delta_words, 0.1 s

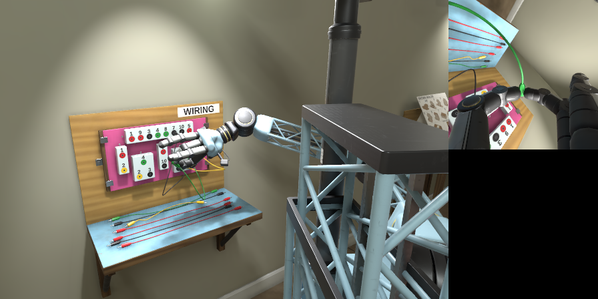R -167 334 957, -85 42 -32, -6 -68 -73, 4, tips 0 -17 159, 30 103 173, 0 11 161, -30 95 176. Base. Camera 1342, 0 29 96, 100 1 0

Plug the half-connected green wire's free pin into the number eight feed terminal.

R right 8 up 22 away 20 tipnear 7 cw 7 tipleft 2 close 4t500516489i500504497m500475482r500499500 B500500500
